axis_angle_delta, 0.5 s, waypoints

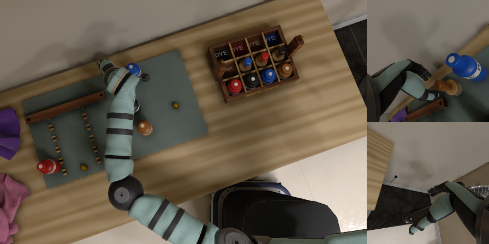R 419 -404 1052, 0 0 -100, 96 -30 0, 81, tips 13 -10 103, 18 89 104, 3 90 105. L 591 593 914, -12 17 -98, -82 -57 0, 37, tips 13 -15 104, 17 -64 105, 3 -64 105. Base. Camera 315 356 1978, 12 0 -99, 1 -100 0

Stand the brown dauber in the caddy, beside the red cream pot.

right position: 0.0 0.0 0.0; rotation: 1.00 -0.07 -0.01 0.1
left position: 0.1 -0.3 -0.1; rotation: -0.63 -0.76 -0.15 0.1; gripper: 3.7; thumb: 0.0 0.0 0.0; index: 0.0 0.0 0.0; middle: 0.0 0.0 0.0
base: 0.0 0.0 0.0
